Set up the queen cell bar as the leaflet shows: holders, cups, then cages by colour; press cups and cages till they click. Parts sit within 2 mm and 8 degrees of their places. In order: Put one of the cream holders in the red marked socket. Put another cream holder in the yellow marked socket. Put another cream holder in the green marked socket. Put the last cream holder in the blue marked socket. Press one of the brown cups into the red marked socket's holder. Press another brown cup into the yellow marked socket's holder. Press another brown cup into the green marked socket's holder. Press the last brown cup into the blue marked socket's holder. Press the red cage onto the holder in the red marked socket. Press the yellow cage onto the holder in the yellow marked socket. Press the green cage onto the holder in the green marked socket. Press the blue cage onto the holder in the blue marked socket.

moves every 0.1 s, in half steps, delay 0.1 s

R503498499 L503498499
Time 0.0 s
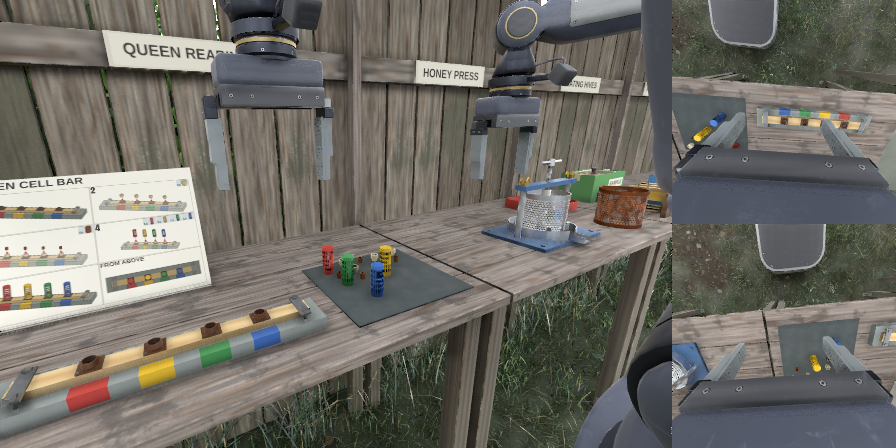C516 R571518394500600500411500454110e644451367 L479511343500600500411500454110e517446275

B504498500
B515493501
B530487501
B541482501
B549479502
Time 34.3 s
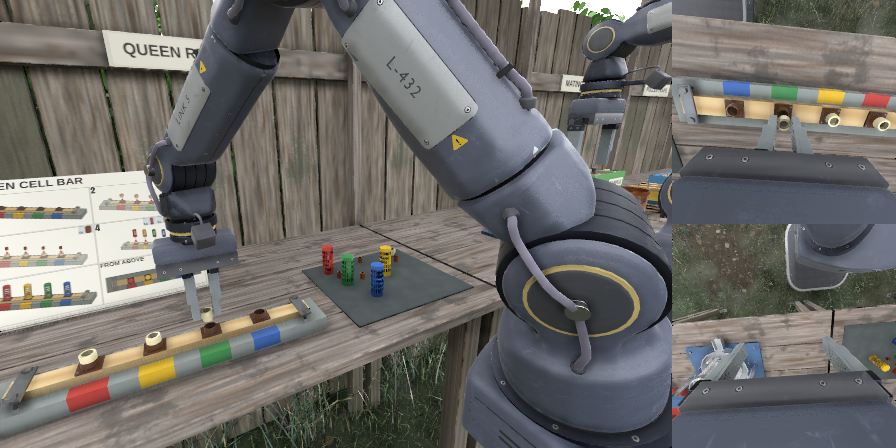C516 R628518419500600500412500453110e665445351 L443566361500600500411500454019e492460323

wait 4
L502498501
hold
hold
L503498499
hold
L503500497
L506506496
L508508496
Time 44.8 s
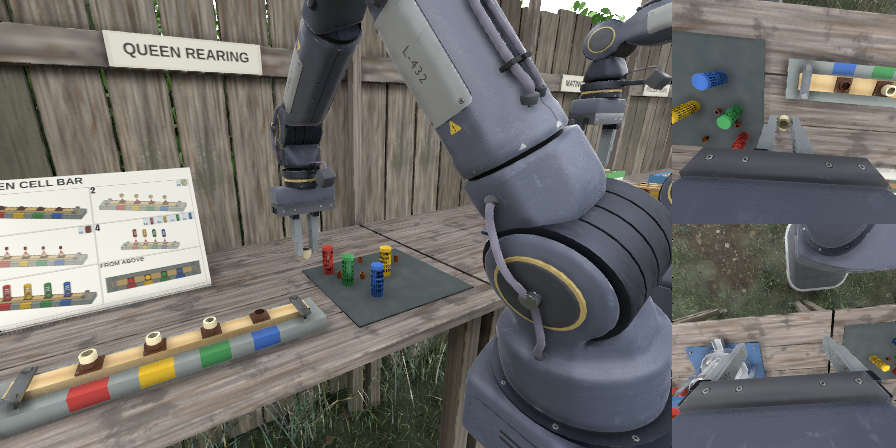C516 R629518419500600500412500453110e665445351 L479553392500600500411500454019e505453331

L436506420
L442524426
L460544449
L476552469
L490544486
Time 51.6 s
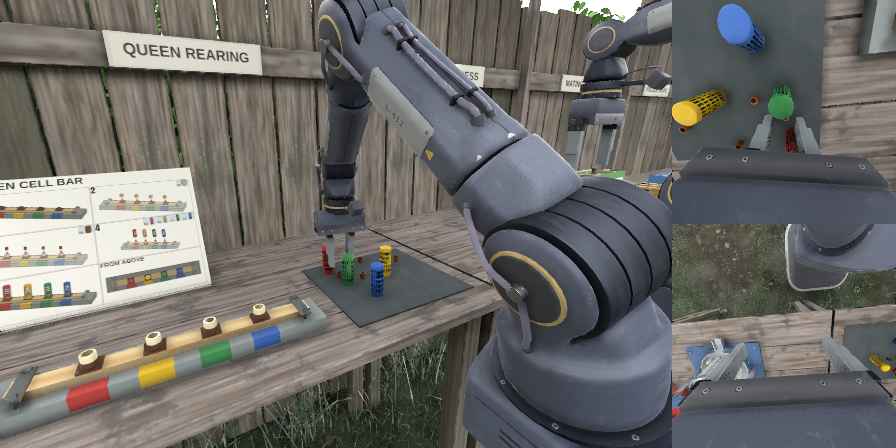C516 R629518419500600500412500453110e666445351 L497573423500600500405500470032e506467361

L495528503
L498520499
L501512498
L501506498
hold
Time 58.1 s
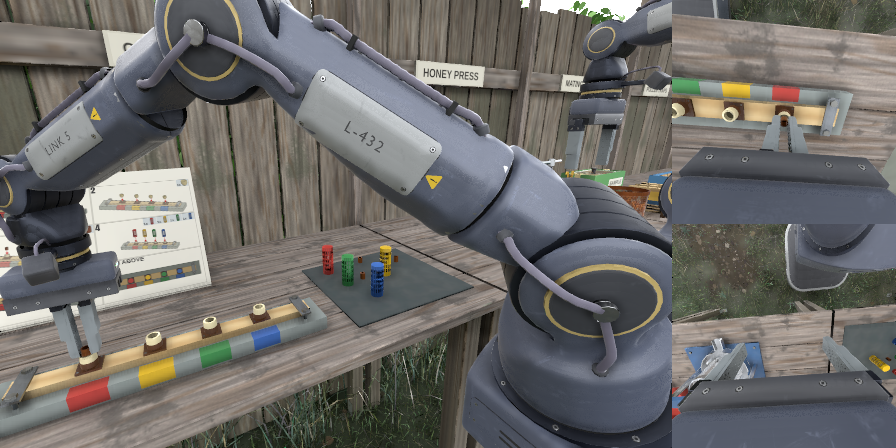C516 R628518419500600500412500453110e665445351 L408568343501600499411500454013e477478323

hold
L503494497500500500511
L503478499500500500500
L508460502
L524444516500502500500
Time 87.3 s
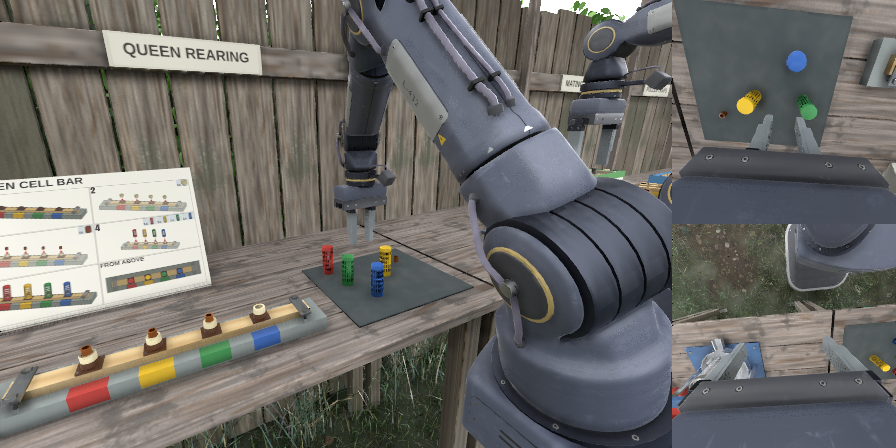C516 R629518419500600500412500453110e666445351 L512558424500600499411500454032e513459357

L578510570
L575522567
L565536559
L544546540
L525548521
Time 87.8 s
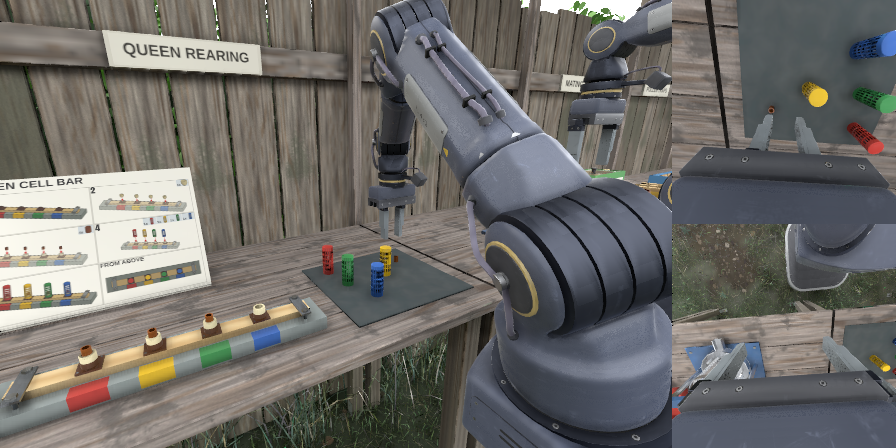C516 R629518419500600500412500453110e666445351 L532563442500600499411500454032e524468373

L508536507
L502524501
L499512497
L499506497
hold
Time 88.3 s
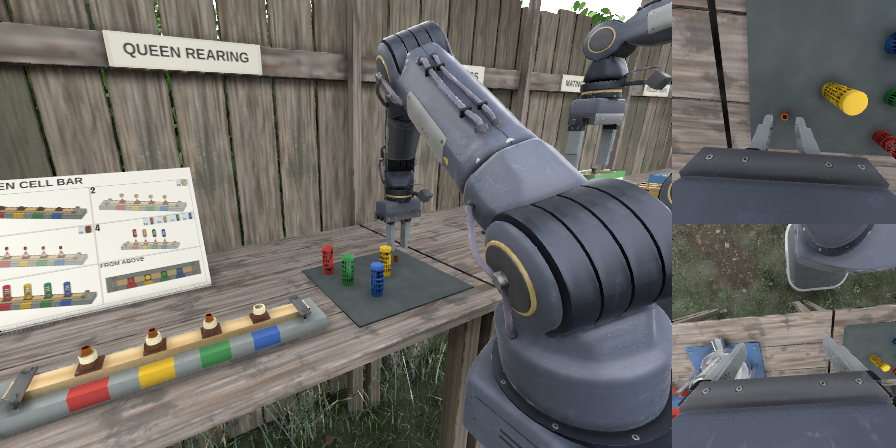C516 R629518419500600500412500453110e666445351 L535572445500600499411500454032e526474379

hold
hold
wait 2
L497498495
hold
hold
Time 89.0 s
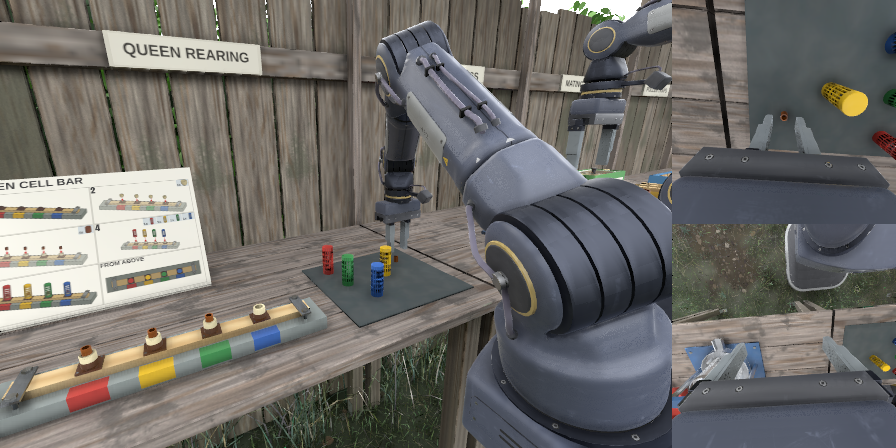C516 R629518419500600500412500453110e666445351 L535572445500600500411500454032e526474379

hold
L498514499
L497530501
L497530501
L498520499
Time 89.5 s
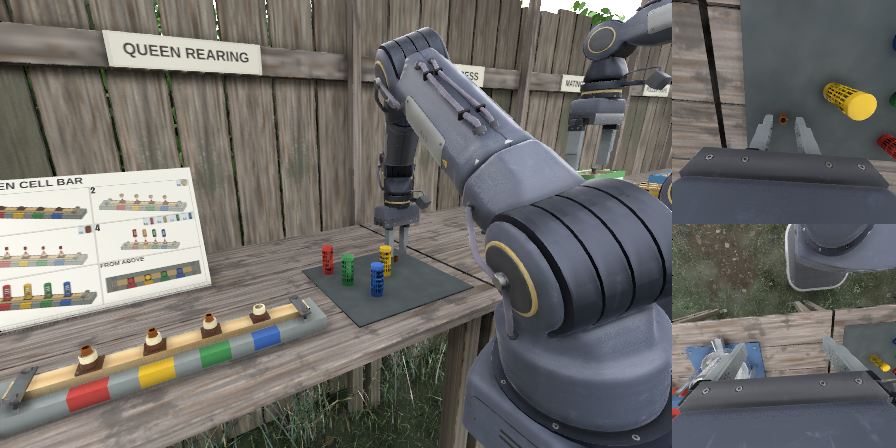C516 R629518419500600500412500453110e666445351 L535577445500600499411500454032e525475380

L499510497
L499506497
hold
hold
L501498498502500501474
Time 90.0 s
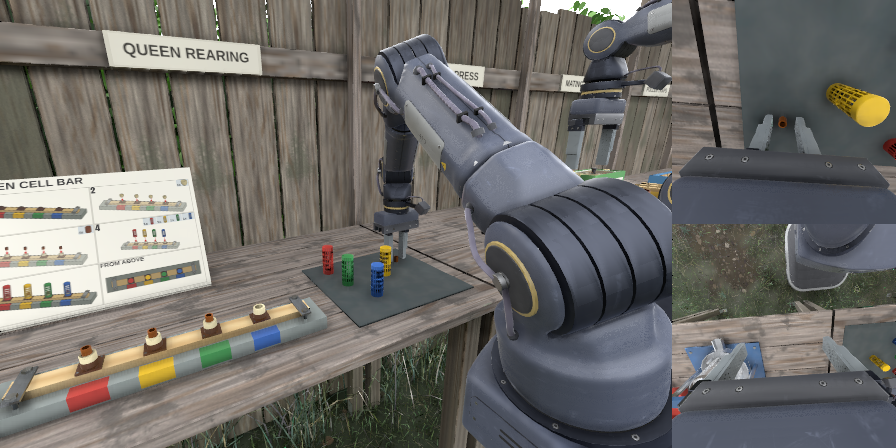C516 R629518419500600500412500453110e666445351 L534579445500600499411500454032e525477381

hold
L501498498500500500500
hold
hold
hold
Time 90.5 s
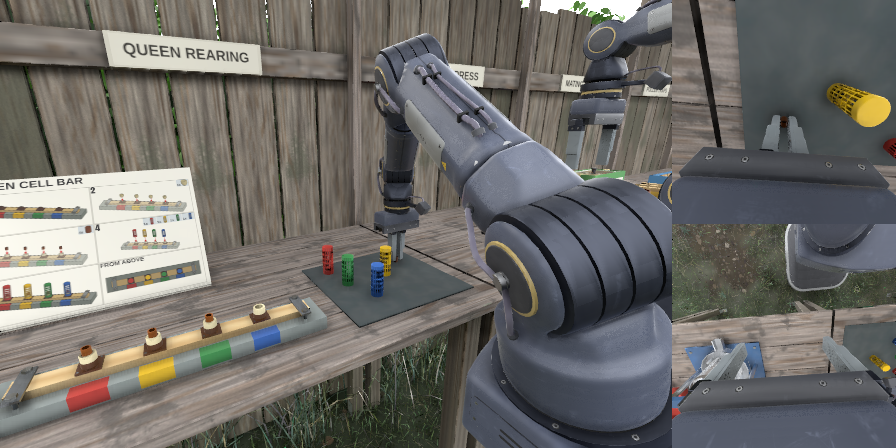C516 R629518419500600500412500453110e666445351 L534579445500600500411500454011e525477381

L499496497
L499480497
L499458497
L492430491
L482416477
L461424458
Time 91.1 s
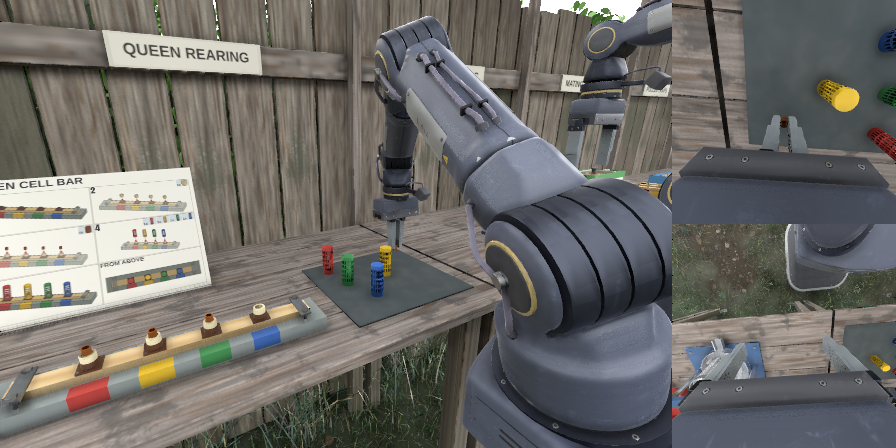C516 R629518419500600500412500453110e666445351 L533568444500600500411500454011e525472377

L442440439
L429464426
L423482420
L424492418e456474435
L423492420
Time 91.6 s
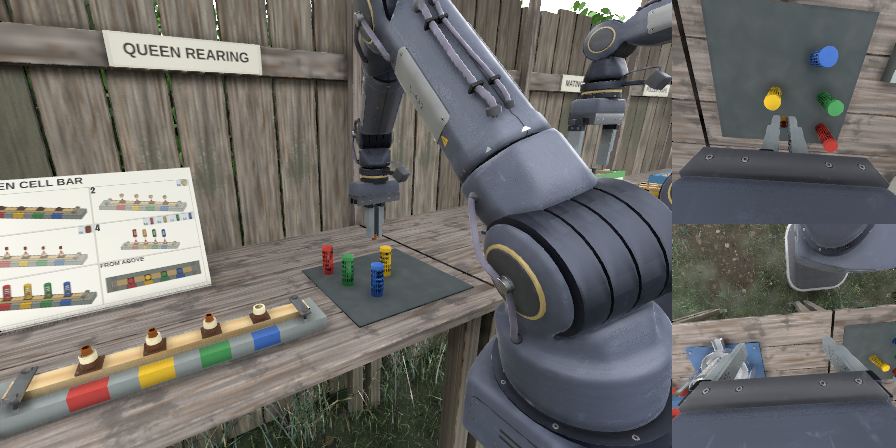C516 R629518419500600500412500453110e666445351 L516557427500600500411500454011e517460360

L423492420
L425492421
L425490421
L423492420
L423492420
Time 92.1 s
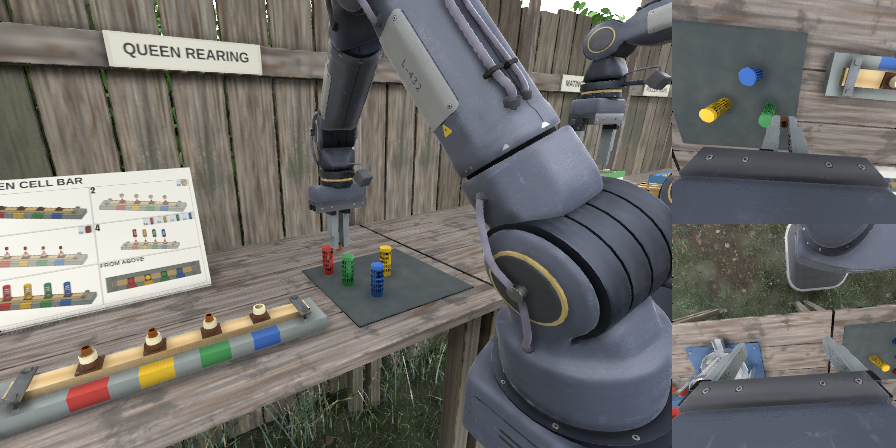C516 R629518419500600500412500453110e666445351 L495555405500600500411500454011e508454342

L425492421
L424492418
L422492418
L424498418
L426506423
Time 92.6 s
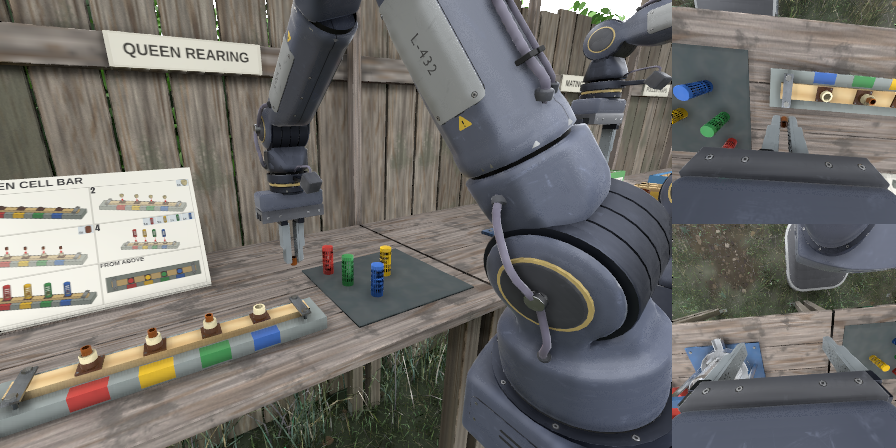C516 R629518419500600500412500453110e665445351 L474553384500600500411500454011e505452327

L439522436
L458538455
L478540476
L493530489
L499518496
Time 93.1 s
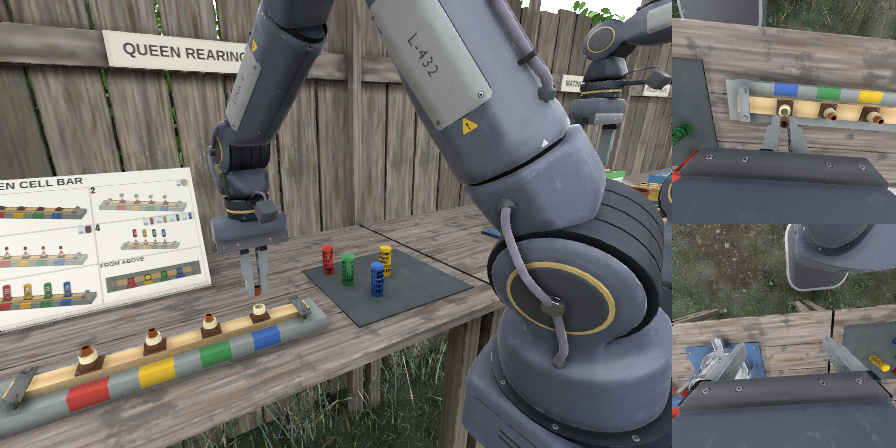C516 R628518419500600500412500453110e665445351 L461561371500600500411500454011e501454324

L501512498
L503506499
L503504499
hold
hold
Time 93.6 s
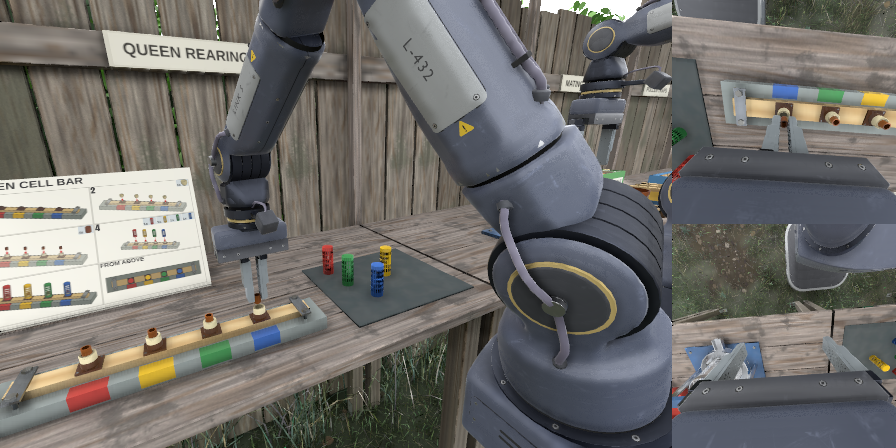C516 R629518419500600500412500453110e665445351 L461564371500600500411500454011e500455325

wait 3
L503498499
hold
hold
L502498501
hold
hold
L503502497
L504506495
L501508496
L501508498
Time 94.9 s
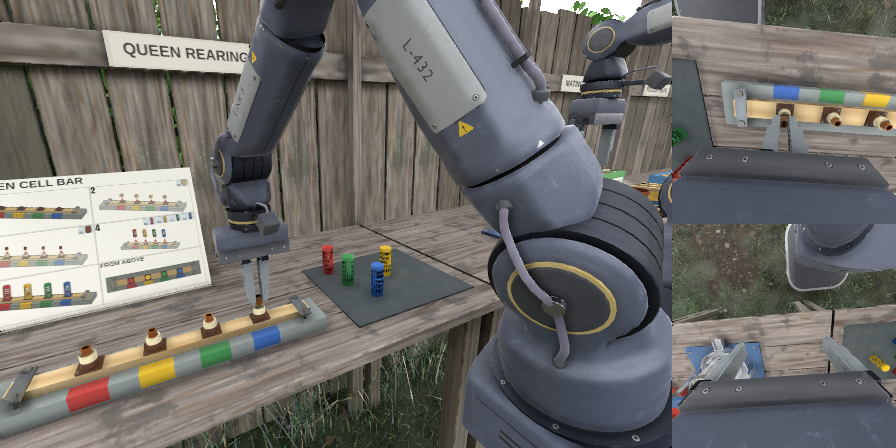C516 R629518419500600500412500453110e665445351 L462565371500600500411500454011e499455326

L503508499
L503510499
L501510498
L503510499
L503512499
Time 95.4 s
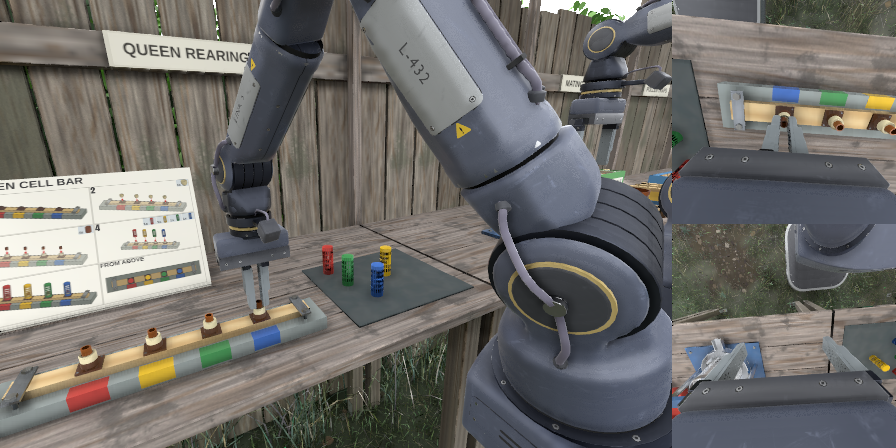C516 R629518419500600500412500453110e665445351 L461567371500600500411500454011e498456327

L503516499
hold
hold
L503508499
L503500499501500498510
L503498499500500500509
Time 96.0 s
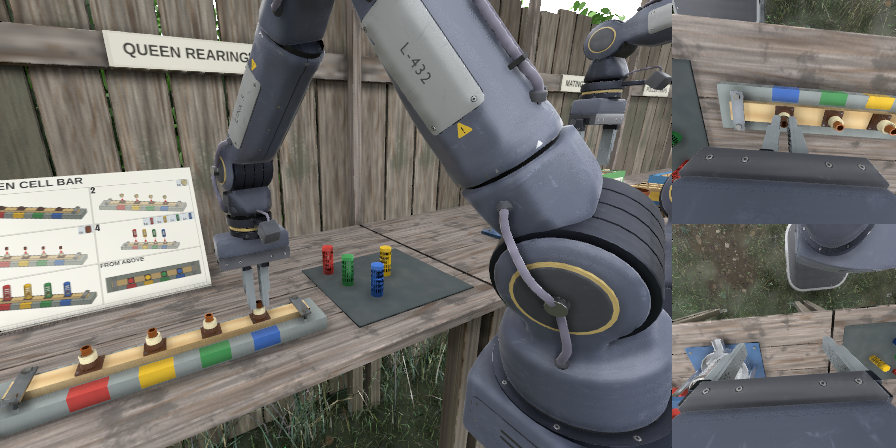C516 R629518419500600500412500453110e665445351 L461567371500600500411500454011e498456327

L503498499500500500500
hold
hold
hold
L500496500500500500527
L502480501
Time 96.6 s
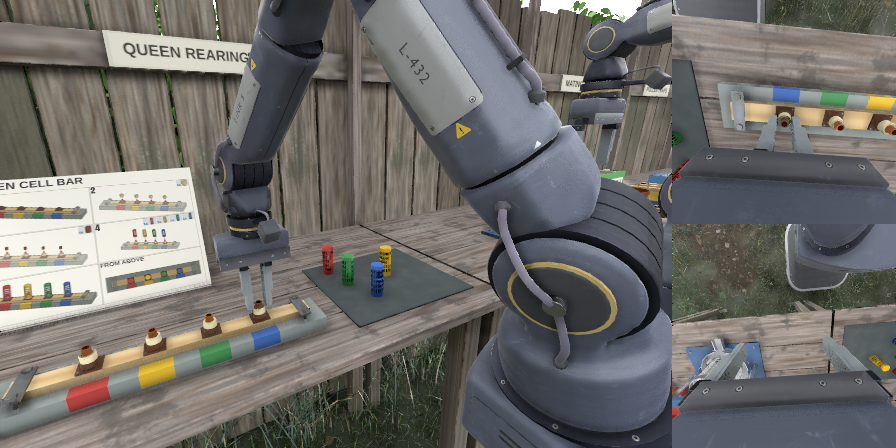C516 R629518419500600500412500453110e665445351 L462567371500600500411500454020e499456326

L504462506
L512442523
L523436545
L535448568
L542464585
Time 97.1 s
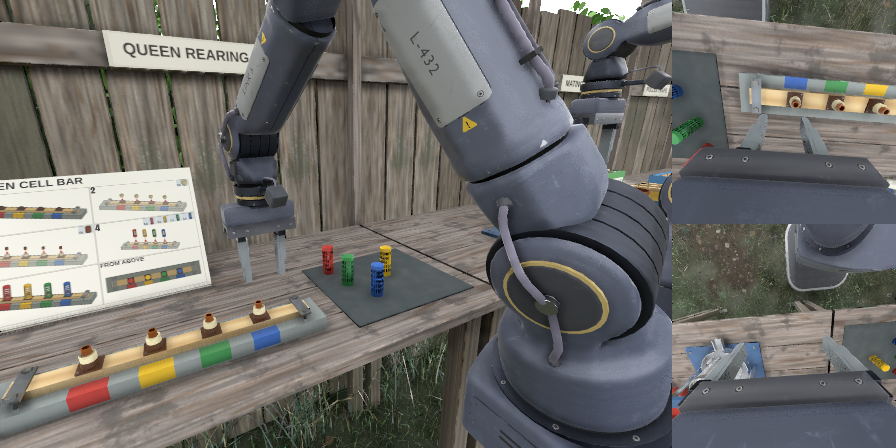C516 R629518419500600500412500453110e665445351 L465555378500600500411500454047e502453325

L545478593
L546484597
L545486595
L545486595
L547488595
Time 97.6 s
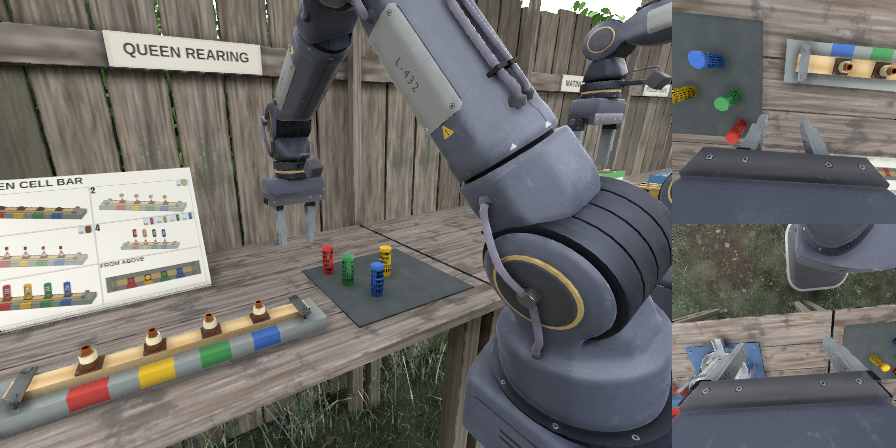C516 R629518419500600500412500453110e665445351 L477550404500600499411500454047e504455338

L545490595
L545502593
L542516585
L529534560
L518544535
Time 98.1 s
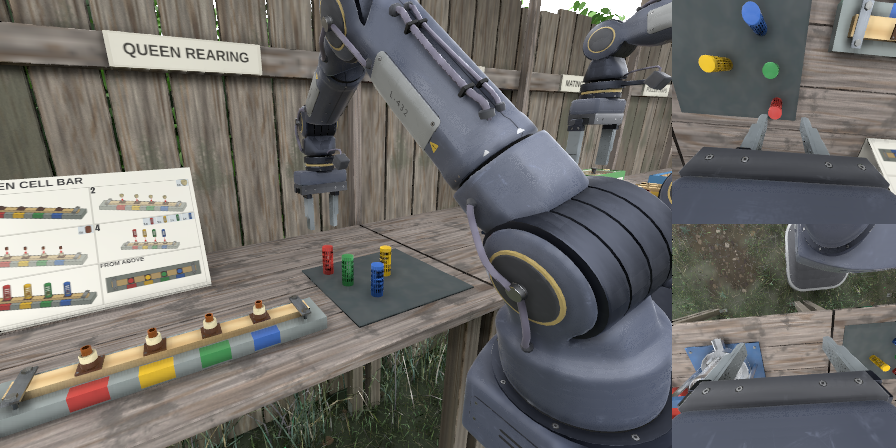C516 R629518419500600500412500453110e666445351 L488551428500600499411500454047e507463356

L506538513
L501524503
L499512497
L501506498
L501502498
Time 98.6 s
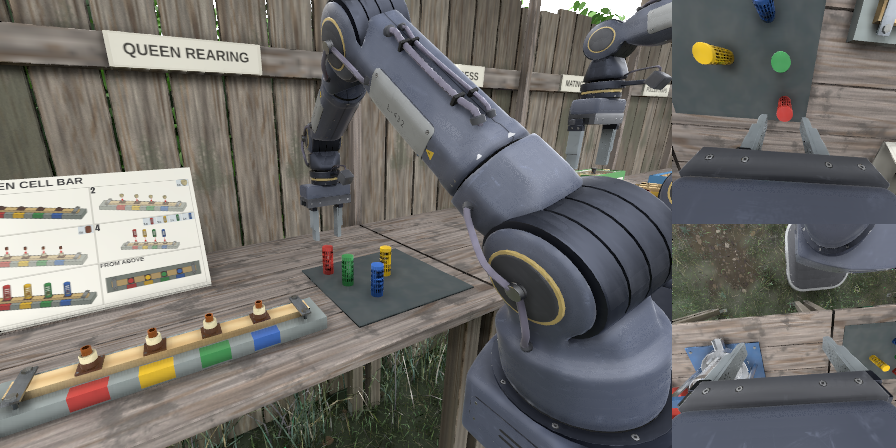C516 R629518419500600500412500453110e666445351 L490559432500600500411500454047e507467362

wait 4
L499500497
hold
hold
hold
L502512494
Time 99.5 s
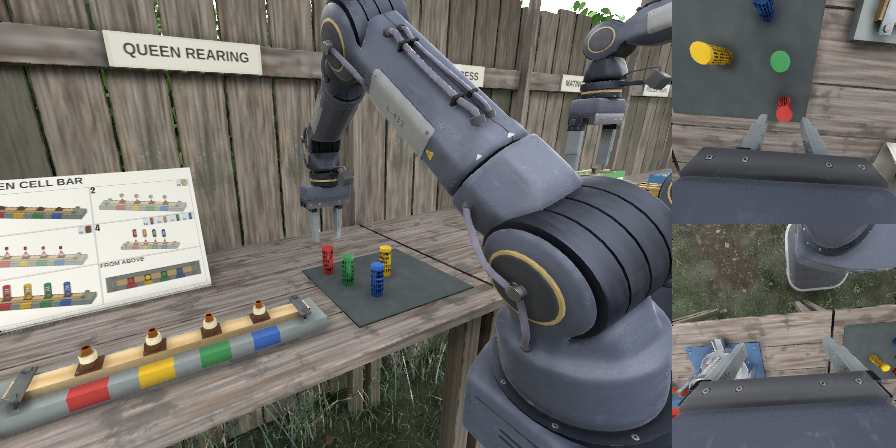C516 R629518419500600500412500453110e666445351 L490559432500600500411500454047e506468362

L502526494
L500536494
L499536497
L501528498
L501516498
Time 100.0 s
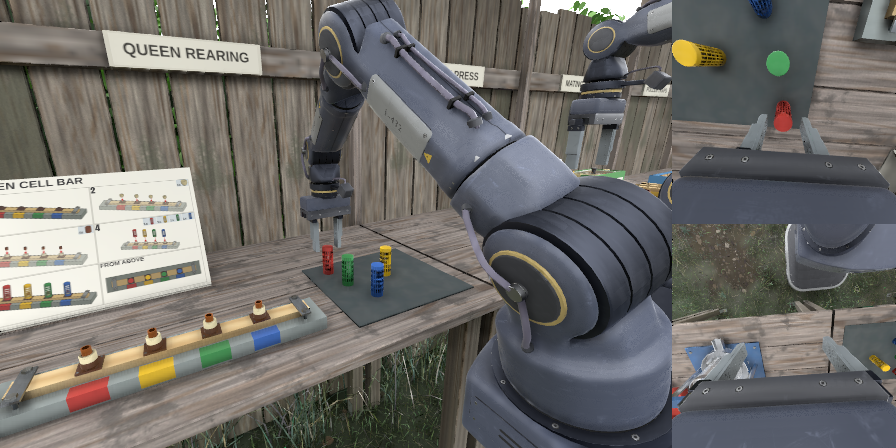C516 R629518419500600500412500453110e666445351 L490566431500600500411500454047e505470364

L501508498
L501504498
hold
hold
L501498498500500500468
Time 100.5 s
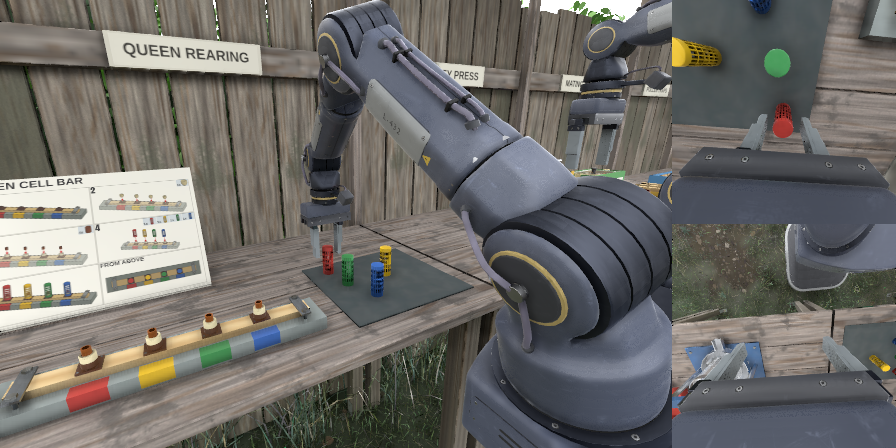C516 R629518419500600500412500453110e666445351 L489569431500600500411500454047e505471365

hold
hold
hold
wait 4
L501496498
L501480498
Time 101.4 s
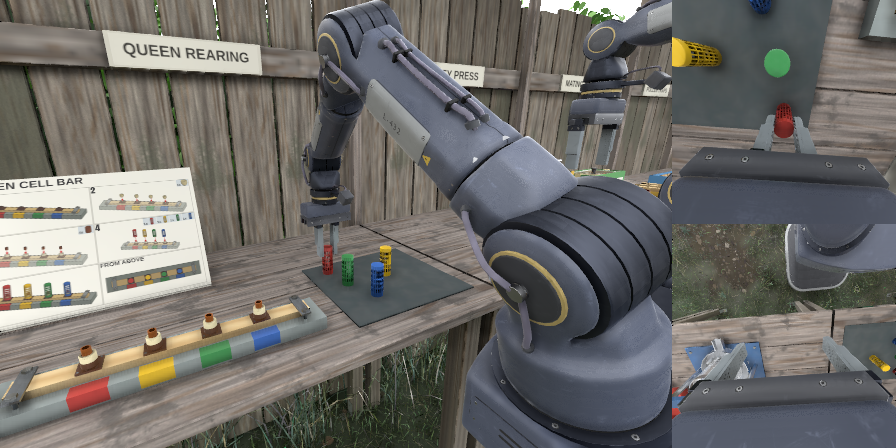C516 R629518419500600500412500453110e666445351 L490569431500600500411500454025e505471365

L496460492
L481444475
L462436456
L443448437
L432464425
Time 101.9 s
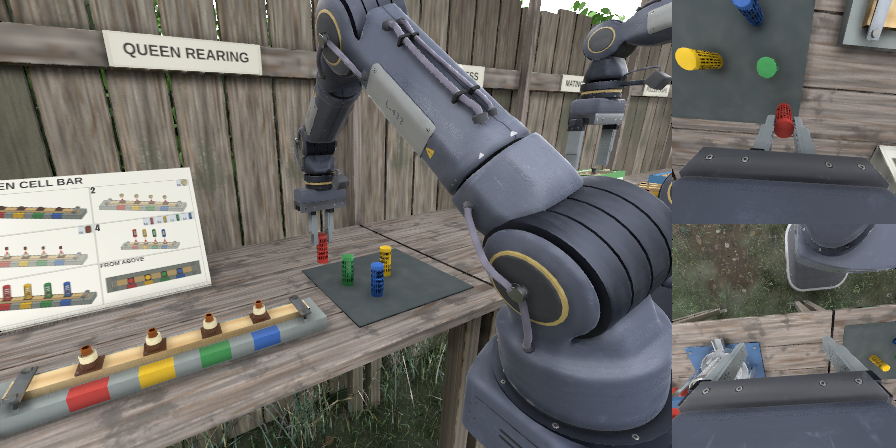C516 R629518419500600500412500453110e666445351 L485558426500600500411500454025e505465358

L427476419
L427482419
L426484417
L429484420
L429484420
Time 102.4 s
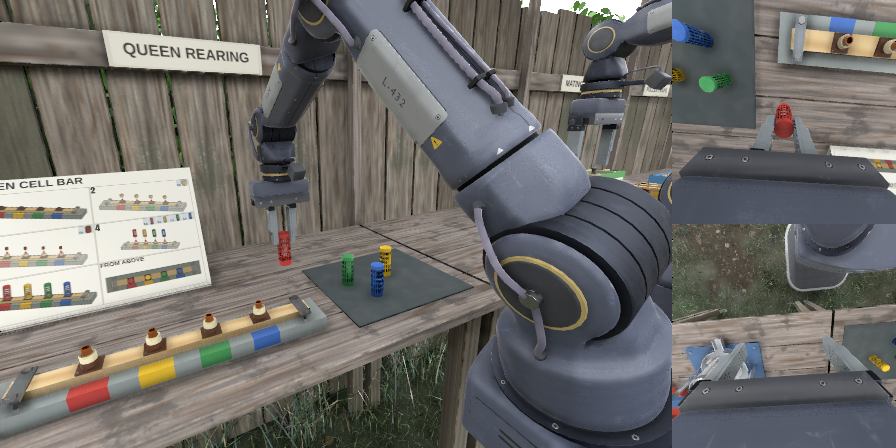C516 R629518419500600500412500453110e666445351 L466551405500600500411500454025e500460343

L427484419
L427482419
L429482420
L429484420
L429484420
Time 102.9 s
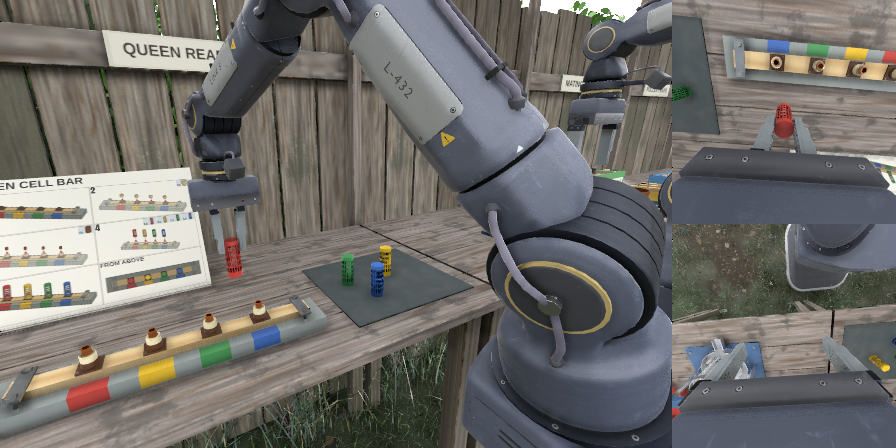C516 R629518419500600500412500453110e666445351 L446547384500600500411500454025e496459331

L427482419
L426482419
L429484422
L429486420
L428490418
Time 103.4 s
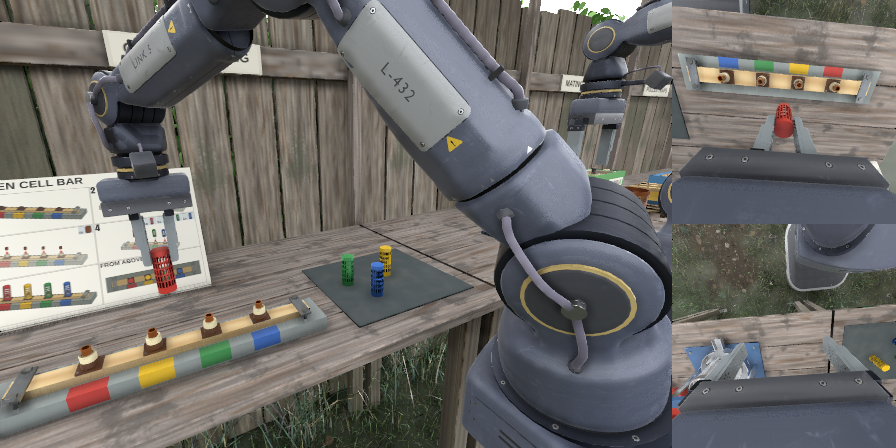C516 R628518419500600500412500453110e665445351 L426543362501600500411500454025e491462325

L433500423
L445518438
L462534456
L479534474
L493528489e489514490
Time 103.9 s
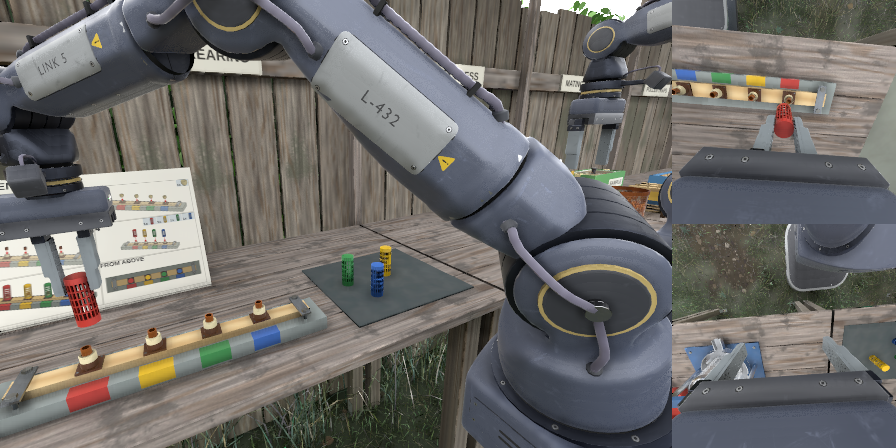C516 R628518419500600500412500453110e665445351 L409546344501600500411501454025e482471322

L501518498
L503512499
L503506499
L503502499
hold
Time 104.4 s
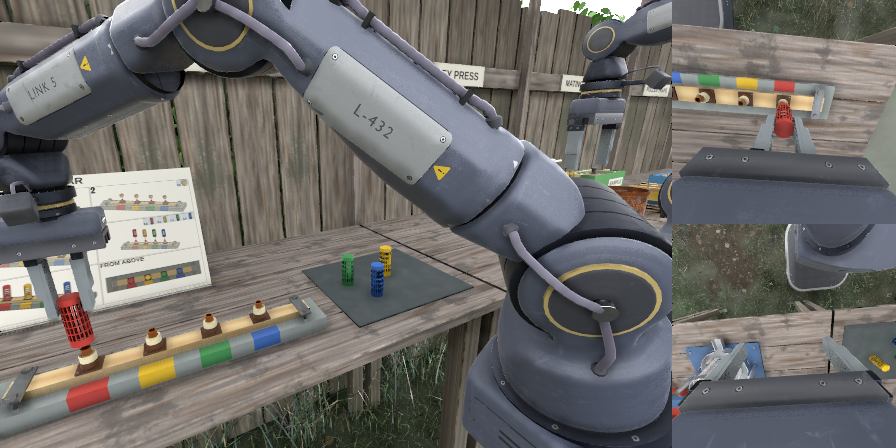C516 R628518419500600500412500453110e665445351 L408552343500600500411500454025e480473321

L504498499
hold
hold
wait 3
L504496499
hold
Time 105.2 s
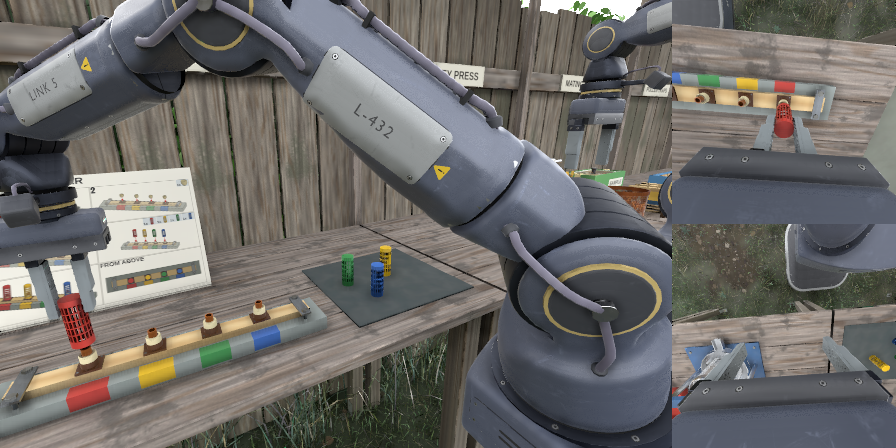C516 R628518419500600500412500453110e665445351 L408552343500600500411500454025e480473321

hold
hold
L503506497
L503514497
L503518497
L503516499
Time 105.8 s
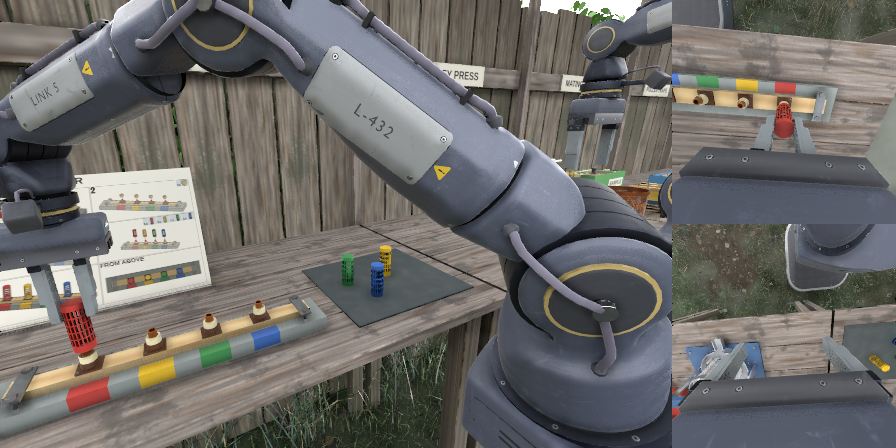C516 R628518419500600500412500453110e665445351 L408554343500600500411500454025e480473320

L503514499
L503512499
L503512499
L503512499
L503512499
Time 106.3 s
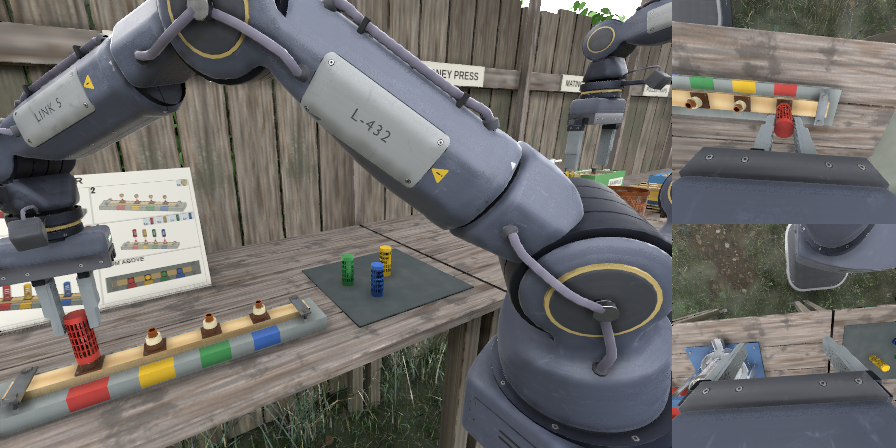C516 R628518419500600500412500453110e665445351 L408558343500600500411500454025e479474321

L503512499
L503514499
L503514499
L503520499
L503526499
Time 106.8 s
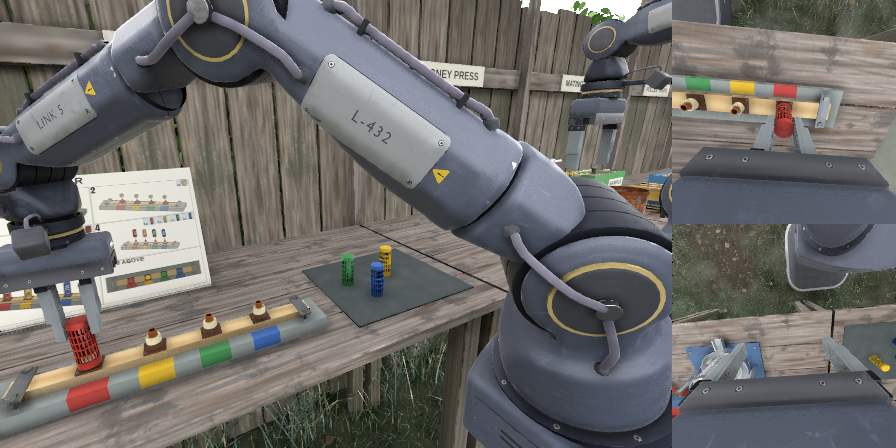C516 R629518419500600500412500453110e665445351 L408560343500600500411500454025e479475321

L503532499
L503536499
L502536501
hold
hold
L502518501
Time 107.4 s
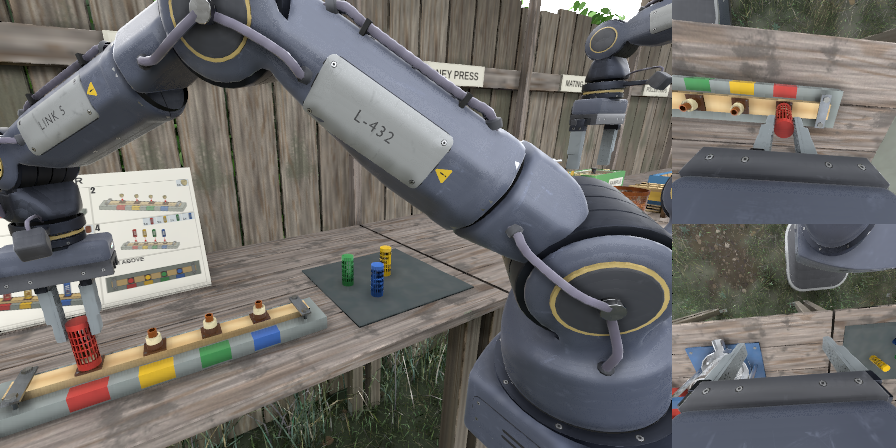C516 R629518418500600500412500453110e665445351 L408560343499600500411499454025e478475321

L502502501
L502496501
L502494501
hold
hold
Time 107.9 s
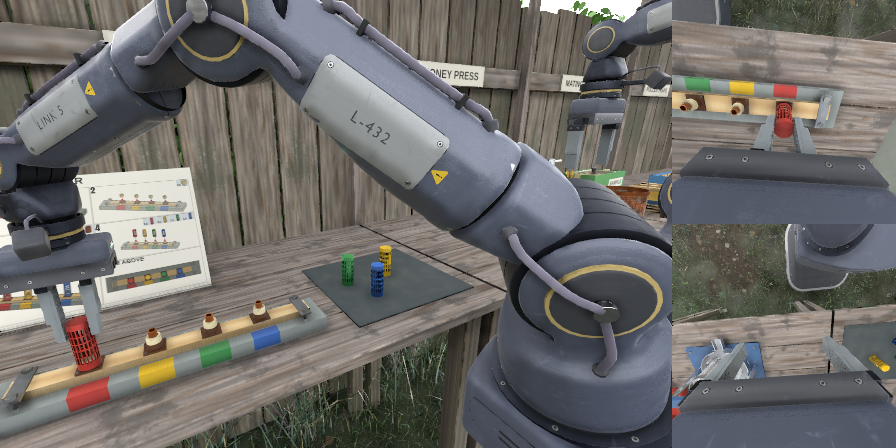C516 R628518419500600500412500453110e665445351 L408560343500600500411500454025e479475321

L502496501
L502498501500500500510
hold
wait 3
L503498499
L503494499
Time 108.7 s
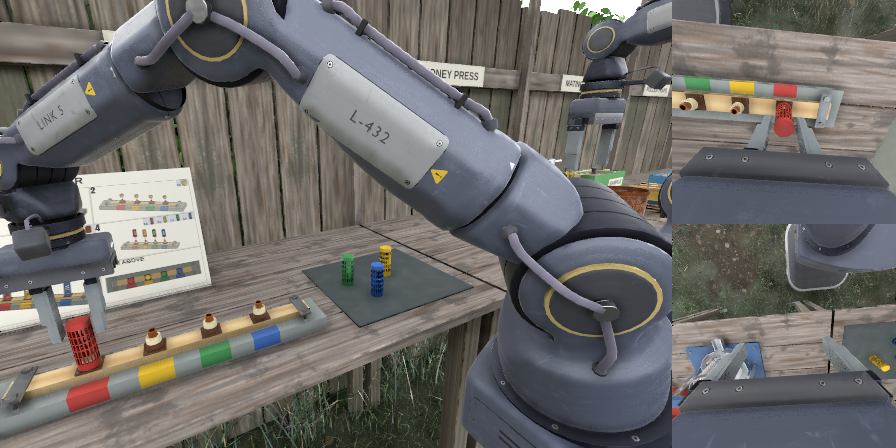C516 R628518419500600500412500453110e665445351 L408560343500600500411500454035e479475321

L503480499
L504460499500500500512
L513440506
L526428517
L552440534
